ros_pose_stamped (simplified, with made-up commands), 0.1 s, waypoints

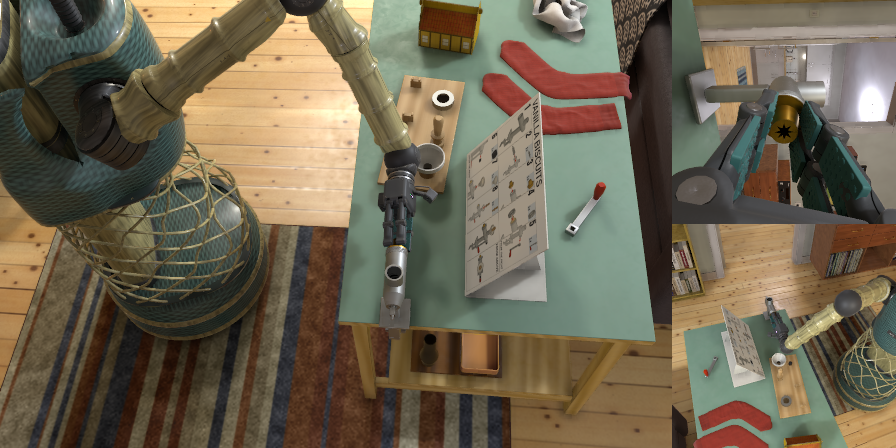R 617 -556 124, -34 -94 1, -29 11 95, 24. Base. Camera 417 -1279 1489, 5 51 -86, 97 -25 -9
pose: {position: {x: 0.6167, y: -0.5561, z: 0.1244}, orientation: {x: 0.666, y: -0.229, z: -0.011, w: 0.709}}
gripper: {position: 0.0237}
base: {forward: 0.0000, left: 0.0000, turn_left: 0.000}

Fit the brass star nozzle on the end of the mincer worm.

pose: {position: {x: 0.6153, y: -0.5587, z: 0.1242}, orientation: {x: 0.665, y: -0.235, z: -0.014, w: 0.709}}
gripper: {position: 0.0329}
